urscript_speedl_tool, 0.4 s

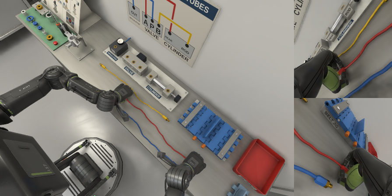R 207 792 -6, 17 97 -19, 72 1 70, 4, tips 17 32 106, 18 59 107, 6 44 74, -10 40 66, -21 39 59. L -111 792 320, -18 97 17, -71 -1 -70, 4, tips 17 -32 106, 19 -59 107, 6 -44 74, -10 -40 66, -21 -39 59. Base. Camera 789, 1 93 37, 100 -1 0

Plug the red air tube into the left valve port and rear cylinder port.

speedl(in_tool([-0.008, 0.001, -0.004, 0.01, -0.73, -0.02]), a=5) # right
rq_move(255) # right
set_thumb([0.002, 0.007, -0.003]) # right
set_index([0.003, -0.006, -0.002]) # right
set_middle([0.000, 0.000, -0.009]) # right
set_ring([0.000, 0.000, -0.009]) # right
set_little([0.002, 0.003, -0.007]) # right
speedl(in_tool([-0.008, -0.002, -0.001, -0.01, -0.73, 0.01]), a=5) # left
rq_move(255) # left
set_thumb([0.003, -0.007, -0.001]) # left
set_index([0.003, 0.005, -0.001]) # left
set_middle([0.000, 0.000, -0.009]) # left
set_ring([0.000, 0.000, -0.009]) # left
set_little([0.002, -0.003, -0.007]) # left
set_base([0.000, 0.000, 0.000])
